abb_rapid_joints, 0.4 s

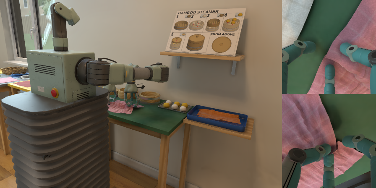R joints 85 24 -93 100 -130 108 15, 480 -88 41, -2 -5 -100, -89 -45 4, 17, tips 0 -5 145, 28 16 147, -11 6 148. L joints 90 27 -105 101 -123 93 17, 491 118 16, 2 5 -100, 86 -50 0, 43, tips 0 28 147, 28 -16 147, -24 -12 146. Torso joints 290. Base. Camera -556 -796 484, 82 50 -28, 53 -85 3
T_ROB_R: MoveAbsJ [84.7,23.9,-92.6,99.7,-130.1,108.5,14.7], vmax, fine, tool0;
T_ROB_R: g_MoveTo 17.4;
T_ROB_R: Set_thumb [0.0,-5.1,145.3];
T_ROB_R: Set_index [28.3,16.4,146.6];
T_ROB_R: Set_middle [-10.9,5.7,147.6];
T_ROB_L: MoveAbsJ [89.9,27.1,-105.0,100.8,-122.9,92.6,16.9], vmax, fine, tool0;
T_ROB_L: g_MoveTo 42.6;
T_ROB_L: Set_thumb [0.0,28.5,146.8];
T_ROB_L: Set_index [28.0,-16.0,146.6];
T_ROB_L: Set_middle [-24.2,-12.2,146.1];
Set_torso [289.9];
Set_base [0.0,0.0,0.0];

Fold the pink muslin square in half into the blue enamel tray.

T_ROB_R: MoveAbsJ [84.7,23.8,-92.6,99.5,-130.1,108.4,14.5], vmax, fine, tool0;
T_ROB_R: g_MoveTo 2.4;
T_ROB_R: Set_thumb [0.0,-4.1,144.9];
T_ROB_R: Set_index [28.0,16.4,146.6];
T_ROB_R: Set_middle [-3.3,2.1,144.2];
T_ROB_L: MoveAbsJ [89.7,27.0,-105.2,100.6,-123.2,92.5,16.9], vmax, fine, tool0;
T_ROB_L: g_MoveTo 18.6;
T_ROB_L: Set_thumb [0.0,17.5,146.8];
T_ROB_L: Set_index [28.1,-16.5,146.6];
T_ROB_L: Set_middle [-15.2,-8.3,147.1];
Set_base [0.0,-0.1,0.0];
